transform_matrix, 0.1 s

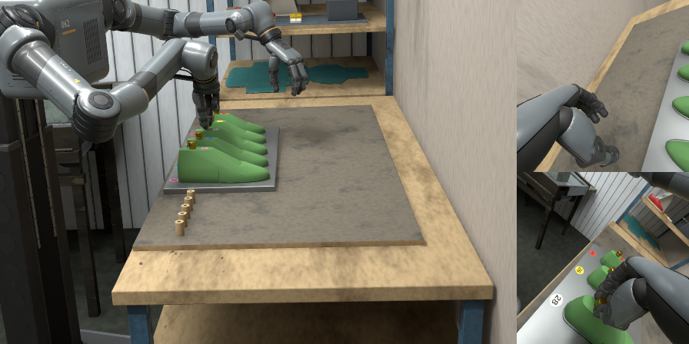R 385 136 118, 0 2 -100, -27 96 2, 7, tips 16 34 123, 24 57 125, 6 58 124, -14 43 57. L 559 320 170, 0 -1 -100, -94 35 0, 50, tips 17 -13 124, 27 -79 125, 6 -80 125, -13 -40 67. Base. Camera 1127 -1660 634, -30 90 -32, 95 30 -4
right matrix: -0.962 -0.271 0.004 0.385 -0.271 0.962 0.021 0.136 -0.009 0.019 -1.000 0.118; gripper: 0.007; thumb: 0.016 0.034 0.123; index: 0.024 0.057 0.125; middle: 0.006 0.058 0.124; ring: -0.014 0.043 0.057
left matrix: -0.351 -0.936 -0.002 0.559 -0.936 0.351 -0.007 0.320 0.007 0.000 -1.000 0.170; gripper: 0.050; thumb: 0.017 -0.013 0.124; index: 0.027 -0.079 0.125; middle: 0.006 -0.080 0.125; ring: -0.013 -0.040 0.067
base: 0.000 0.000 0.000

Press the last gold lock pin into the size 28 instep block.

right matrix: -0.962 -0.272 0.001 0.385 -0.272 0.962 0.016 0.136 -0.006 0.015 -1.000 0.110; gripper: 0.000; thumb: 0.023 0.076 0.099; index: 0.022 0.033 0.113; middle: 0.006 0.037 0.112; ring: -0.013 0.042 0.056
left matrix: -0.351 -0.936 -0.003 0.560 -0.936 0.351 -0.007 0.320 0.007 0.000 -1.000 0.170; index: 0.027 -0.080 0.125; ring: -0.013 -0.040 0.066
